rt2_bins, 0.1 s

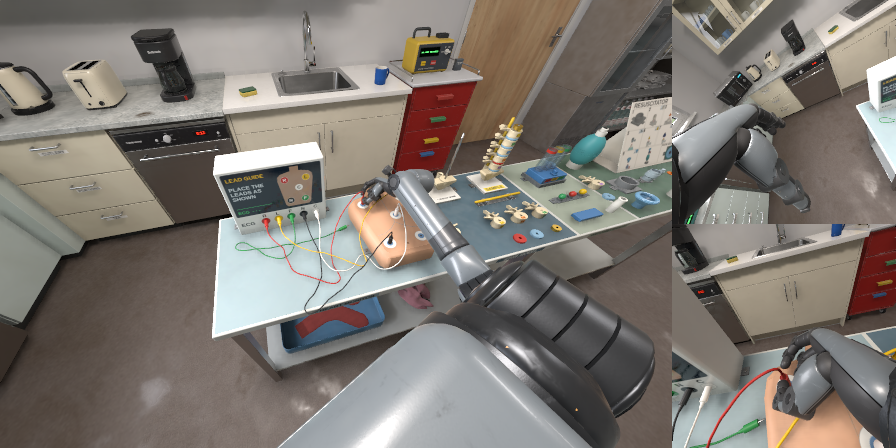R 579 -499 98, 36 61 -71, 75 -64 -17, 7, tips 18 30 108, 25 63 109, 6 44 75, -13 40 67. L 521 295 598, 0 0 -100, -100 0 0, 96, tips 17 13 122, 29 -106 123, 6 -107 125, -18 -107 121. Base. Head -36 47. Camera 114 -46 662, 55 -40 -74, -59 -81 0

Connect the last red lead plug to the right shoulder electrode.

0 128 128 128 128 128 128 236 128 128 128 128 128 128 128 128 128 128 128 128 128 128 128 128 128 128 0 128 128 128 128 128 128 128 128 128 128 128 128 128 128 128 128 128
